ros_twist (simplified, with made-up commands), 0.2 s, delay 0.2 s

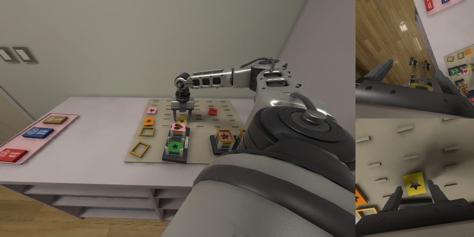R 393 -457 899, 0 0 -100, -77 -64 0, 65. L 481 206 1340, 0 0 -100, 0 -100 0, 110. Base. Head -50 40. Camera 95 -65 1313, 49 -59 -64, -77 -64 0

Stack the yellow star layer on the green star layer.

right_twist: {linear: {x: 0.001, y: -0.001, z: -0.004}, angular: {x: 0.00, y: 0.00, z: 0.00}}
right_gripper: {position: 0.065}
left_twist: {linear: {x: 0.000, y: 0.000, z: 0.000}, angular: {x: 0.00, y: 0.00, z: 0.00}}
left_gripper: {position: 0.110}
cmd_vel: {linear: {x: 0.000, y: 0.000}, angular: {z: 0.00}}
head: {pan: 0.00, tilt: 0.00}
